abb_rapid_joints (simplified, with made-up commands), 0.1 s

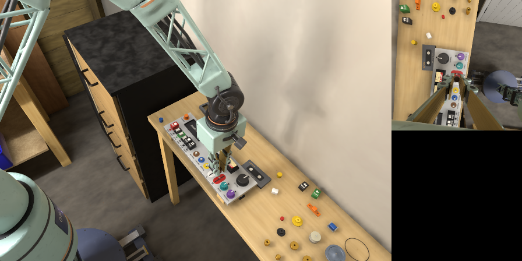R joints 19 35 117 -2 28 -109, 668 -223 108, 0 -2 -100, -100 -3 0, 16. Torso joints 164. Base. Camera 331 -625 947, 33 54 -78, 84 -55 -2
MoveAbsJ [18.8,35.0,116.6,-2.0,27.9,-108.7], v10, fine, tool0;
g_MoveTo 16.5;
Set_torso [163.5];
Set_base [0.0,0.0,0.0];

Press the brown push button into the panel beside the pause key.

MoveAbsJ [14.5,34.1,118.8,0.0,27.1,-106.1], v400, fine, tool0;
g_MoveTo 9.3;
